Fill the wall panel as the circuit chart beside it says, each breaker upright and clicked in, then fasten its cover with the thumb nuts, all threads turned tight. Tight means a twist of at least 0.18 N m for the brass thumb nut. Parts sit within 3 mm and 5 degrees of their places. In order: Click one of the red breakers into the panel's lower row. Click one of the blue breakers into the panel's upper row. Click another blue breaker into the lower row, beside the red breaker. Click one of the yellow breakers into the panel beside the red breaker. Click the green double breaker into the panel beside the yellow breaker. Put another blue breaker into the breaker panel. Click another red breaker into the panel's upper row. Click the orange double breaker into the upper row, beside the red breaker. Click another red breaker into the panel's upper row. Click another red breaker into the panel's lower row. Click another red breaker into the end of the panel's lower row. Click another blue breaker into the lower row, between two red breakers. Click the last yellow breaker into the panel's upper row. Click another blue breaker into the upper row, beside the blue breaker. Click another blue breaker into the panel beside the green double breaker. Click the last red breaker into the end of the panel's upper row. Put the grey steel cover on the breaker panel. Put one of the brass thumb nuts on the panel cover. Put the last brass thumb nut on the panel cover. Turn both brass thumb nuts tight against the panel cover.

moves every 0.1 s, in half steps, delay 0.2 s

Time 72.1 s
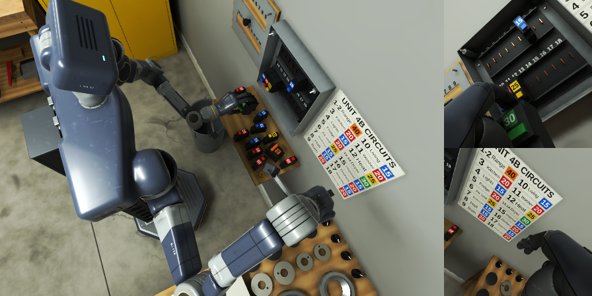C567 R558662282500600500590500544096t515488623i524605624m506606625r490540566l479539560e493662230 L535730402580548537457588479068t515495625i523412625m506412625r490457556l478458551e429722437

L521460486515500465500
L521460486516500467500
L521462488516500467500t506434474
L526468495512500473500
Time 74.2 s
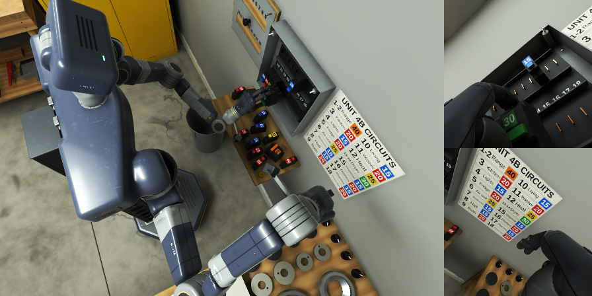C567 R558662282500600500590500544096t515488623i524605624m506606625r490540566l479539560e493662230 L558714402591501541499600501068t513495625i523412625m506412625r490457556l478458551e453717429

L527496516
L514498510
hold
hold
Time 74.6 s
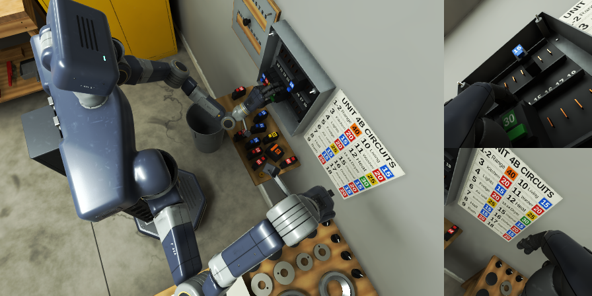C567 R558662282500600500590500544096t515488623i524605624m506606625r490540566l479539560e493662230 L566714406591501541499600501068t513495625i523412625m506412625r490457556l478458551e459713427

hold
L511498509
L520498516
L521498518
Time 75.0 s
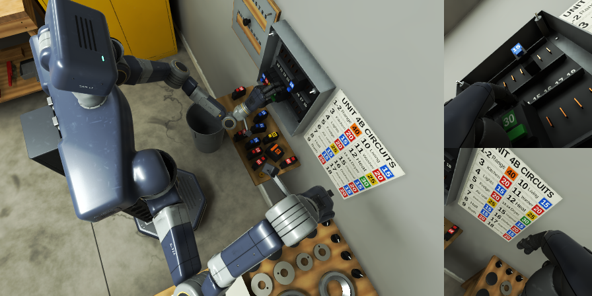C567 R558662282500600500590500544096t515488623i524605624m506606625r490540566l479539560e493662230 L567714406591501541499600501068t513495625i523413625m505412625r490457556l478458551e459713427

L520500516
hold
L518502515
L502502506
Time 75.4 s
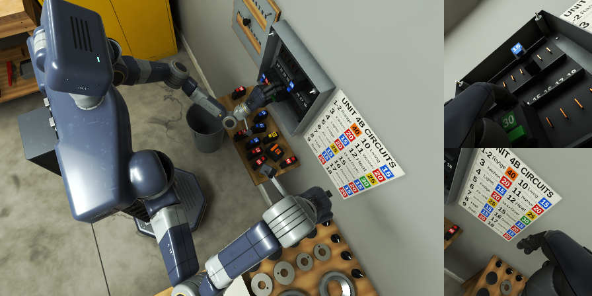C567 R557662281500600500590500544096t515488623i524605624m506606625r490540566l479539560e493662230 L567714406591501541499600500068t512497624i522414625m505414624r490457556l478458551e460713426

L487502498
L485502494
L485500494
L486500496
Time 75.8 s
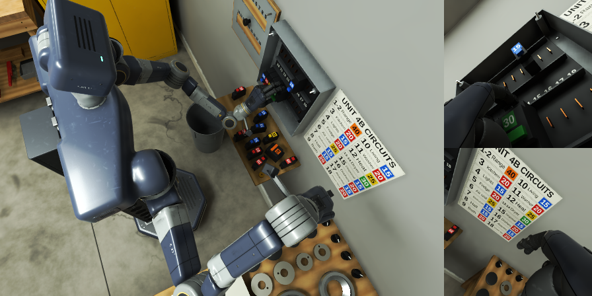C567 R559663282500600500590500544096t515488623i524605624m506606625r490540566l479539560e493662230 L567714406591501541499600500068t512496624i523414625m505413624r490457556l478458551e459713427

hold
hold
hold
L490500497t505447487i499527496m500525494
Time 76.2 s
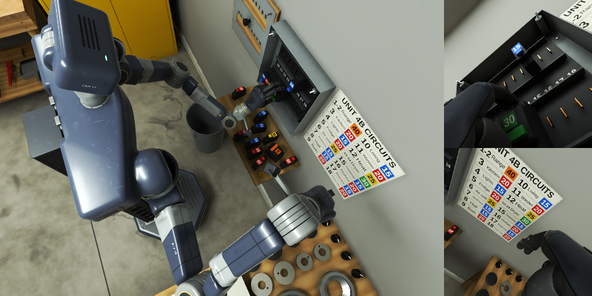C567 R559663282500600500590500544096t515488623i524605624m506606625r490540566l479539560e493662230 L567714406591501541499600501068t513496624i523413625m506413625r490457556l478458551e459713427

Lt501481499i500509500m500509499
L490500497t500501500i500499500m500499500
L488500496t499502500i499498500m500498500
L475500490t499503499i499497500m500497500
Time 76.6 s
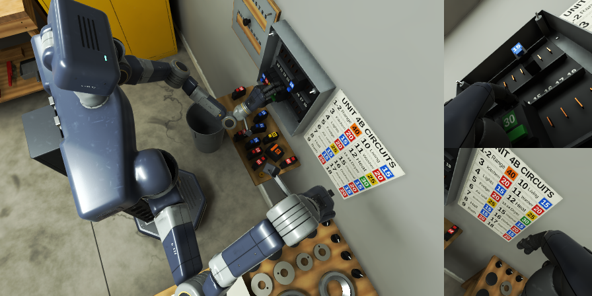C567 R558662282500600500590500544096t515488623i524605624m506606625r490540566l479539560e493662230 L567714406591501541499600501069t513496624i523413625m506413625r490457556l478458551e459713427

L463502485t500503499i500496500m500497500
L447502480499500503500t501510499i500488500m500488500r500500503l501502502
L435506478498500505500t502514499i501487500m500484500r500501504l501503503
L439516489493500515500t502512499i501490499m500487500r500502507l501502506
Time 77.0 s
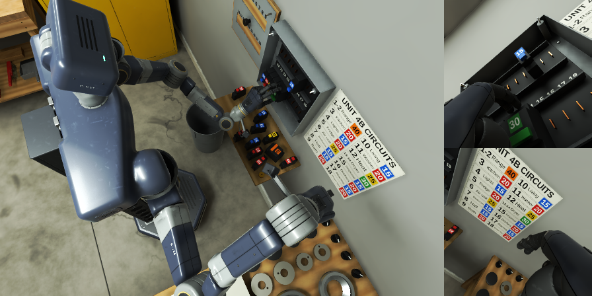C567 R558662282500600500590500544096t515488623i524605624m506606625r490540566l479539560e493662230 L563714404591501541499600501076t513500624i523409625m506409625r490457556l478458551e456715428

L448526503490500525500t501505499i501495499r500501504l500500504
L455532511487500530500t501500500r500499504l500500503e447512523
L460536514484500533500r500500502l500500502
L464538517484500533500r500500502
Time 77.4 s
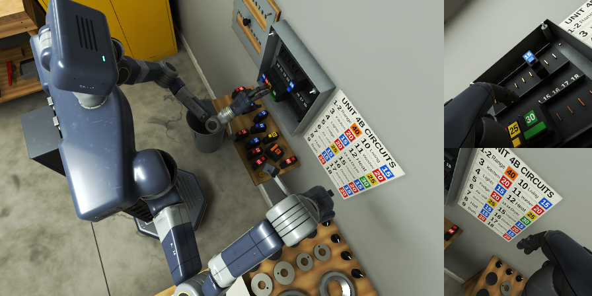C567 R558662282500600500590500544096t515488623i524605624m506606625r490540566l479539560e493662230 L550718401590514541487599496096t515514622i524396625m506394625r490459562l479461556e444720432

L464536517484500533500l500500502
L465536516485500535500r500501501
L469536519485500535500r500501501
L479538524484500533500e474492517
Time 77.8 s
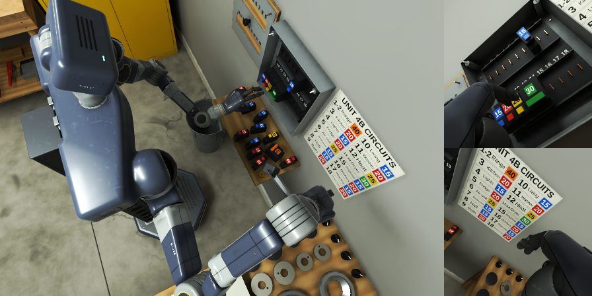C567 R558662282500600500590500544096t515488623i524605624m506606625r490540566l479539560e493662230 L542727405583540538463591484096t515513623i524394624m506394625r490459564l478461558e433722436

L489538529484500533500r500500501
L499538532485500535500l501500500
L504538537485500535500
L504536537485500535500
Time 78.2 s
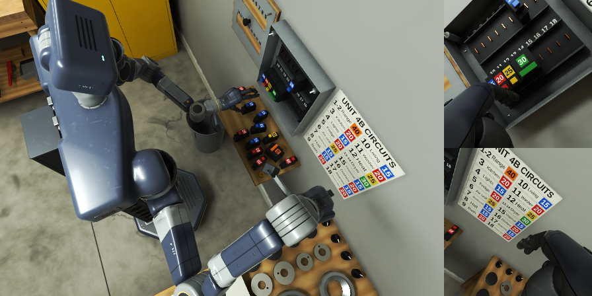C567 R558662282500600500590500544096t515488623i524605624m506606625r490540566l479539560e493662230 L537737409569565531440576474096t515513623i524394624m506394625r490460565l478461559e426720439

L504538537485500535500e519472525
L505538534484500533500e526466527
L505536532483498531500e528468524
L503528527488500525500
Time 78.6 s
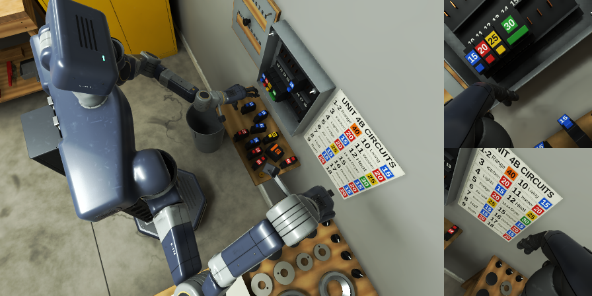C567 R558662282500600500590500544096t515488623i524605624m506606625r490540566l479539560e493662230 L538746417549584523423554467096t515513623i524394624m506394625r490459566l479461559e428716444

L500518517493500517500
L499508509496500508500
hold
hold
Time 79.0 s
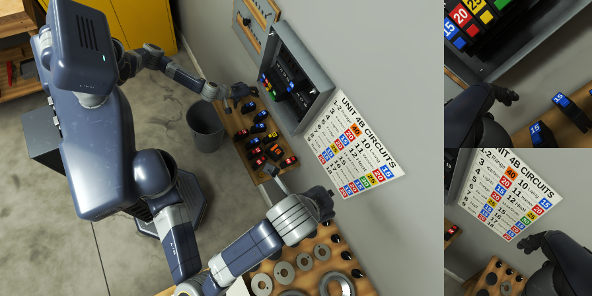C567 R558662282500600500590500544096t515488623i524605624m506606625r490540566l479539560e493662230 L539753422532594515414535463096t515513623i524394624m506394625r490459566l479461559e432711448

hold
hold
hold
hold
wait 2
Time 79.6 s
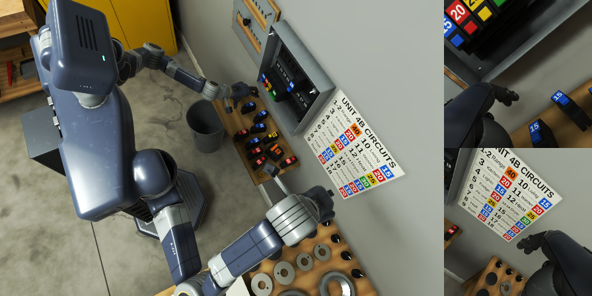C567 R558662282500600500590500544096t515488623i524605624m506606625r490540566l479539560e493662230 L539754422531594514414535463096t515513623i524394624m506394625r490459566l479461559e432710448

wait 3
L499504503t500497501i500501500m500501500
L513530508497496503500t500485502i500509501m500510500
L526556514493494511500t500483502i500513501m500512500
L529566517486496532500i500514500m500512500e552500478
L526562514477500550500t500491500i500512500m500512500e570488476
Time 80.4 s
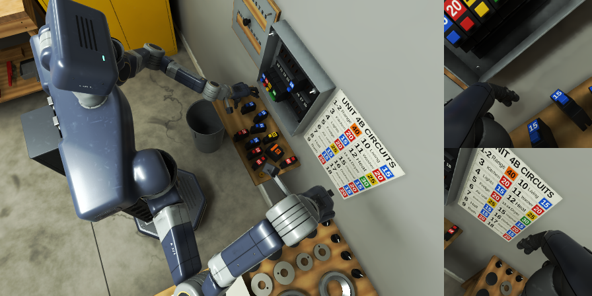C567 R558662282500600500590500544096t515488623i524605624m506606625r490540566l479539560e493662230 L540757423530594514414533461096t515509624i524397625m506396625r490459566l479461559e434711447

L515544506480500541500i500502500m500504500e557486482
L502524499489500518500t501477498i499509500m500511499r500500498l500500498
L496514499m500509499r500500497
Lt502475498i499514500m500512499l500500497
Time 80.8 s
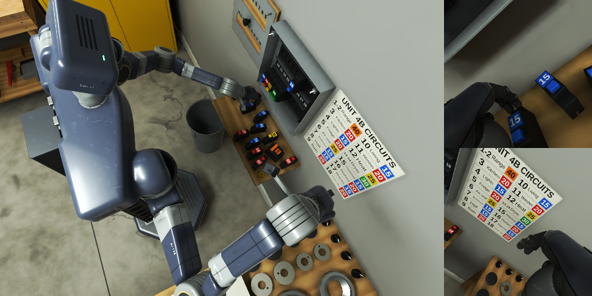C567 R559663282500600500590500544096t515488623i524605624m506606625r490540566l479539560e493662230 L545770425502600501409503458072t515497625i524410625m506410625r490459566l479461559e446709443

Lt502474497i499515500m500513499r500500497
Lt502473497r500499498l500499498
Lt502472497i499516500m500514499r500499498
L494496500501500496500t502470497i499516500
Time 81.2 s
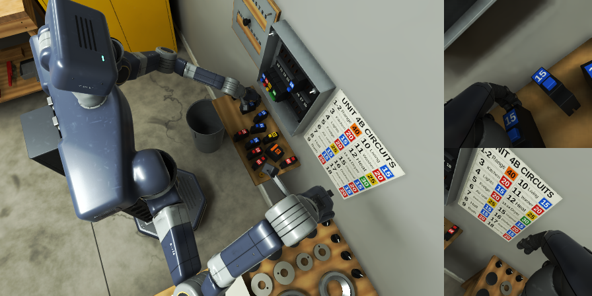C567 R558662282500600500590500544096t515488623i524605624m506606625r490540566l479539560e493662230 L545771425500600500409500458069t515494624i524410625m506410625r490460563l479461557e447709442

L491486499505500490500
L491474499510500480500t503468495i499517499m500515498r500500499l501500499
L488464496514500472500t503466495i499518499m500516498
L483462493513500470500
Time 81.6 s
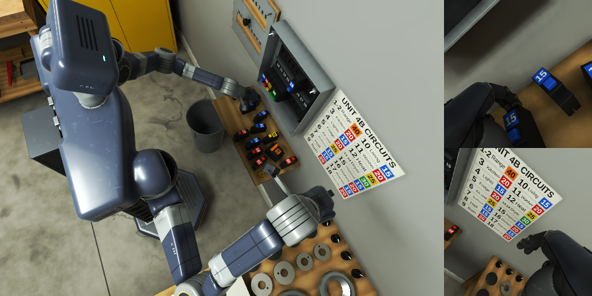C567 R559663282500600500590500544096t515488623i524605624m506606625r490540566l479539560e493662230 L545770425503600501409504458069t515494624i524410625m506410625r490459561l478460555e445710442

L480458490513500470500t503464494i498519499m500517497e454522497
L476446485510500475500
L473436478508500480500t503462493i498520499m499518497
L482430466511500477500
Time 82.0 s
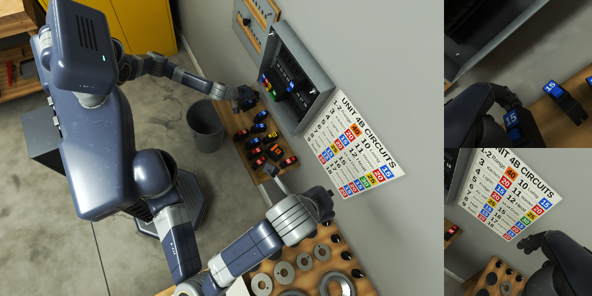C567 R558662282500600500590500544096t515488623i524605624m506606625r490540566l479539560e493662230 L543762424525596511413527460069t515494625i524410625m506410625r490459560l479460555e435716442

L493428456514500472500t502460492i499521499m500519497r500499499l500500499e494516483
L500426451515500469500e506514481
L503426448515500469500t502458492i499523499m500520497e511514477
L505426447514500468500t503457491e517514475
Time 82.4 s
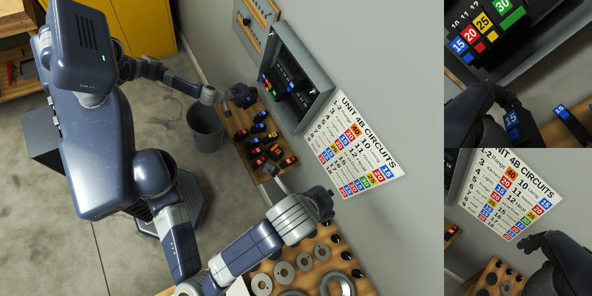C567 R558662282500600500590500544096t515488623i524605624m506606625r490540566l479539560e493662230 L540746417542589519420546462069t516494625i523410625m506410625r490459560l479460554e429720439

L505426447515500465500t503456490i498524498m499521496r500500499e522510478
L505426447515500465500t503454489m500522496e529506479
L506426449516500467500e534502482
L508428451516500467500t503453488i498525498m500523496e540498482
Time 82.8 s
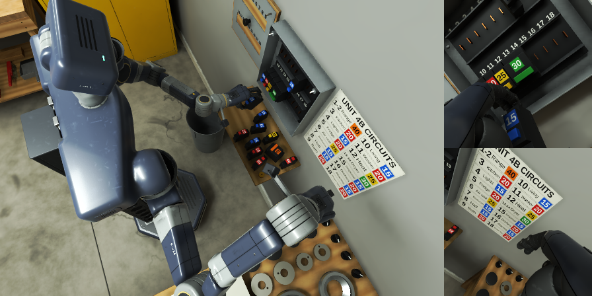C567 R558662282500600500590500544096t515488623i524605624m506606625r490540566l479539560e493662230 L542729406562573528434568469069t515494625i524411625m506410625r490458559l479460554e433722434

L513428451515500465500t504452488i498526498l500499499e547492482
L515426452515500465500t504451487i498527497m499524495e552488484
L518428454517502464500t504450486e555484483
L518428455515500465500t504449486i498528497m499525495r500500499e557480482
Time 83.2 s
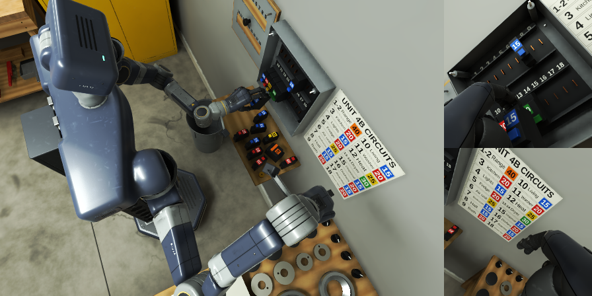C567 R558662282500600500590500544096t515488623i524605624m506606625r490540566l479539560e493662230 L545713394578551536454586478068t516494625i524410625m506410625r490458559l479460553e441722430

L517428456516500467500t504448485e559474480
L518428454516500467500t504447484i498529496m500526494e558470478
L519430457516500467500e557468476
L525442468512502473500t504445483i498530496m500527494
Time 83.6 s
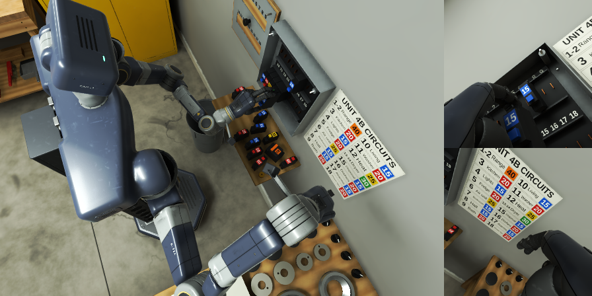C567 R558662282500600500590500544096t515488623i524605624m506606625r490540566l479539560e493662230 L550696384588525540478597490068t516494625i523410625m505410625r490458558l478459553e454718426

L531456485508502480500t504444482i498531496m500528494
L529476498504500488500t505443481
L522490509
L510498509t505441479i498532495m499529493r500499499l500500499
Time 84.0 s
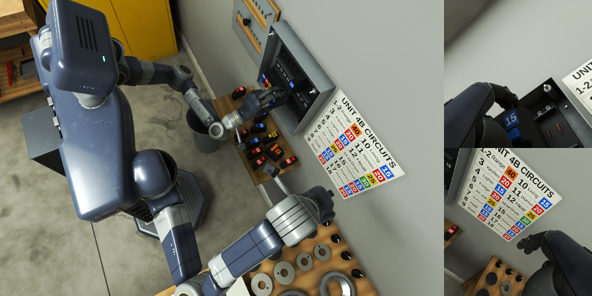C567 R558662282500600500590500544096t515488623i524605624m506606625r490540566l479539560e493662230 L556682377591503541498600499068t515494625i523411625m506411625r490458558l478459553e465711421

L499498504
Lt506440478i498533495m499530493
Lt506439477i498534495m500531492
hold
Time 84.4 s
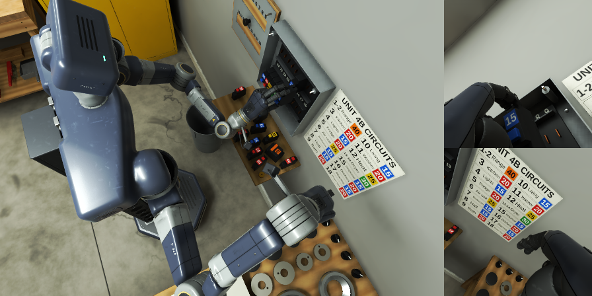C567 R558662282500600500590500544096t515488623i524605624m506606625r490540566l479539560e493662230 L560681378591500542500600499068t515493625i524411625m506410625r490457557l478459552e466710421

L506498506499502498500t506437476i497535495m499532492r499500499
L515498512497502499500t506436475i497535494
L527498516497500499500t507435474i497536494m499533492
L536498519
L541498522
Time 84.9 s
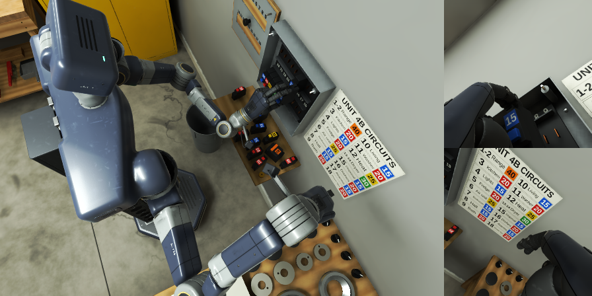C567 R558662282500600500590500544096t515488623i524605624m506606625r490540566l479539560e493662230 L562681379591500541500600498068t515494625i524411625m506411625r490457557l478459552e467709421

L541496522
L536498519
L529498515
L514498510
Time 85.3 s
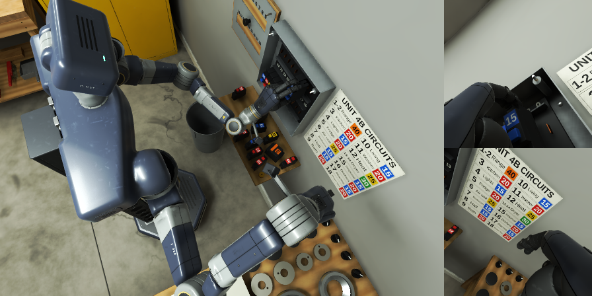C567 R558662282500600500590500544096t515488623i524605624m506606625r490540566l479539560e493662230 L571681383591500541501600498068t515494625i524411625m507411625r489457556l478459551e470706420

Lt507434473m499533491r500499499l500499499
L502498506
hold
L502498506
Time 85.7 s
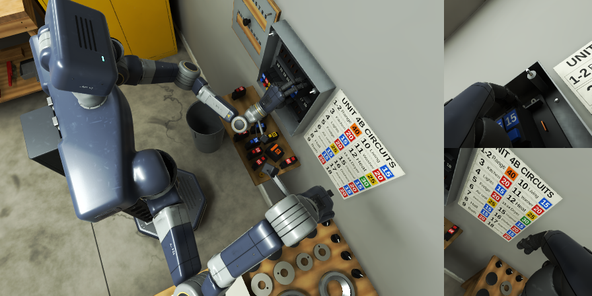C567 R558662282500600500590500544096t515488623i524605624m506606625r490540566l479539560e493662230 L575681385591500541501600498068t515494625i524411625m507411625r490457556l478459551e472705419

L512498511
L521498518
L522498522
L524500521
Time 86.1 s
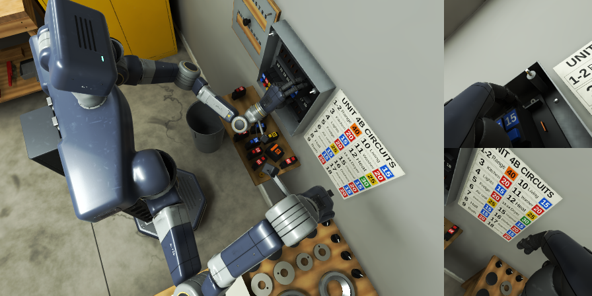C567 R558662282500600500590500544096t515488623i524605624m506606625r490540566l479539560e493662230 L576681385592500540501600498068t514494624i524412625m506411625r490457556l478458551e472704418

hold
L520502521
L504502511
L486502503e494502508
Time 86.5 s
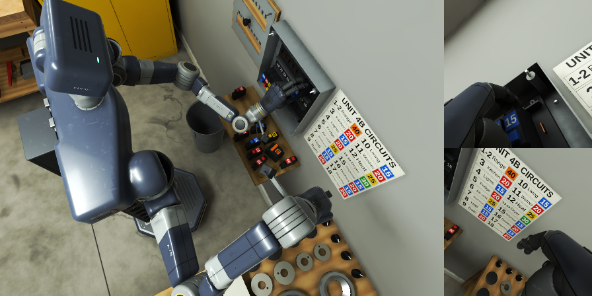C567 R557662281500600500590500544096t515488623i524605624m506606625r490540566l479539560e493662230 L576681384592500540501600498068t513496624i524414625m506413624r490457556l478458551e472704418

L483502500
hold
L485500499
hold
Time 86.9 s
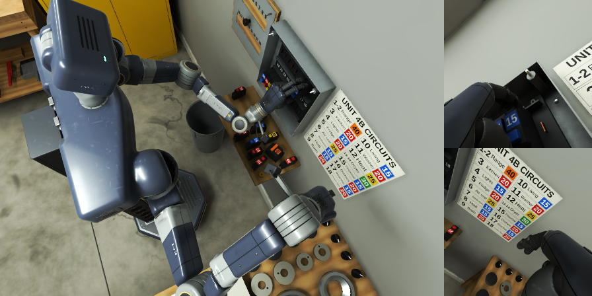C567 R560663282499600500590500544096t515488623i524605624m506606625r490540566l479539560e493662230 L576681385591500541501600498068t514495624i524413626m507412625r490457556l478458551e472704419

hold
hold
L489500500t505443483i497528496m499527494
L490500501t501477499i499511500m499511499
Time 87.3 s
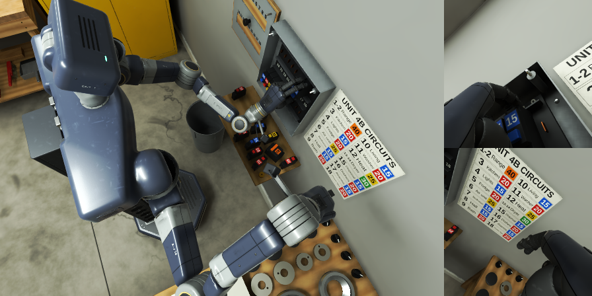C567 R559663282500600500590500544096t515488623i524605624m506606625r490540566l479539560e493662230 L575681385591500541501600498068t514495624i525412626m507412625r490457556l478458551e472704419

Lt500501500i500499500m500499500
L487500498t500502500i500498500m500498500
L477500493t500503499i500497500m500497500
L464502489t500503499i500497500m500497500
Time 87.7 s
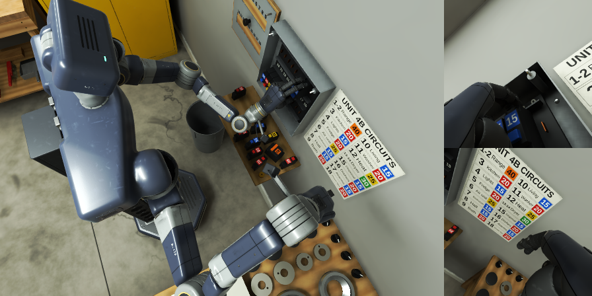C567 R558662282500600500590500544096t515488623i524605624m506606625r490540566l479539560e493662230 L575681385591500541501600498070t514496624i525411626m507411625r490457556l478458551e472704419

L449504486499500503500t501512498i500489500m500489500r500501502l500501501
L436512486496500506500t501515499i499489500m500485500r500502506l501502505
L434526506493498511500t501514499i499489499m499488500r500502504l501503505
L438544530490498520500t501508499r500502507l501502506e448534528
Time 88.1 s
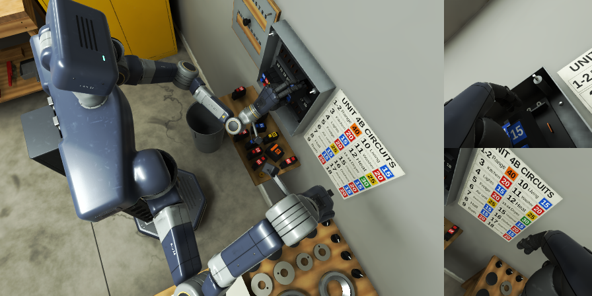C567 R558662282500600500590500544096t515488623i524605624m506606625r490540566l479539560e493662230 L568682382591501541500600498082t514502623i525405626m507405625r490457556l478458551e469707421

L444556547486498526500t501501499l500500503
L447562554485496529500t500498501i500498499r500501505l500499503
L446564557485496531500t500497501r500500502l501500502
L448562556485496531500e423528522
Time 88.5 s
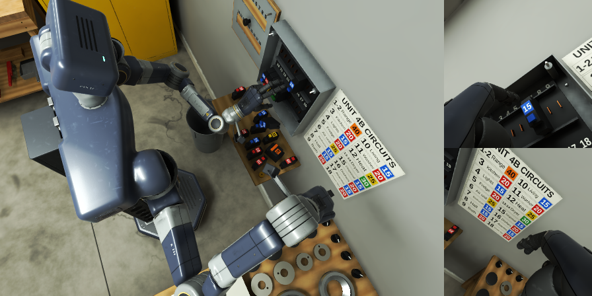C567 R558662282500600500590500544096t515488623i524605624m506606625r490540566l479539560e493662230 L555691387590517541486598490096t516516622i524397625m506394625r490460563l478461557e457715426

L448562556485496529500e425522522
L450564558485496529500e424518518
L453566561483496531500e427512517
L458566563483496531500e434504519
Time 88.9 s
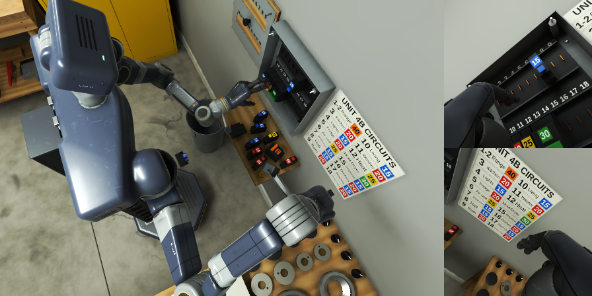C567 R558662282500600500590500544096t515488623i524605624m506606625r490540566l479539560e493662230 L544706400582541540465591478096t516513623i524398626m506394625r490460566l479461559e439722432

L470566567485496531500e447496523
L479564573485496531500e458488525
L484564575483496531500e465484527
L484566575483496531500e472480529
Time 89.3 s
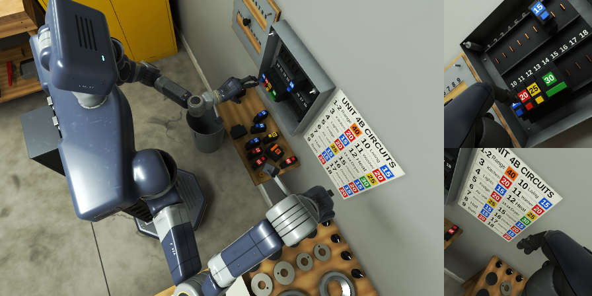C567 R558662282500600500590500544096t515488623i524605624m506606625r490540566l479539560e493662230 L535722413568564536446577467096t516513623i524399626m506394625r490460566l479461559e425723436

L485566577485496531500e479476531
L486566577485496531500e486472532
L486566575485496531500e494470532
L486560570485496529500e499468532
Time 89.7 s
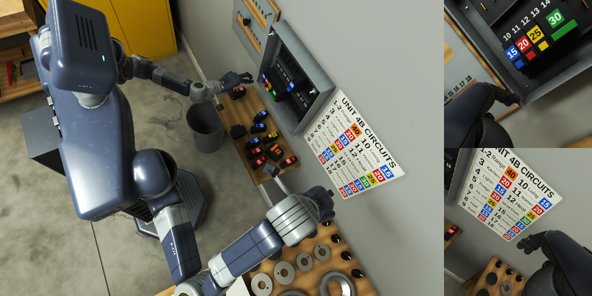C567 R558662282500600500590500544096t515488623i524605624m506606625r490540566l479539560e493662230 L532738430550582529431558457096t516513623i524399626m506394625r490460566l479461559e418719442

L489546553488498521500e502474525
L493530534492498513500
L495514517
L495502504499500503500
